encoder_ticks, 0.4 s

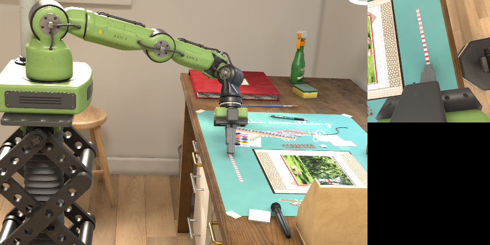R joints -12 97 0 23 56 53 55, 552 -61 769, 0 -51 -86, -100 1 -1, 0. Torso joints 241. Camera 248 -1717 1437, 9 94 -33, 100 -8 6
1914,3147,2050,2312,2682,2649,2671,0,241

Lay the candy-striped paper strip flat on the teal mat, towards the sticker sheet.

1906,3155,2001,2305,2631,2701,2739,0,241
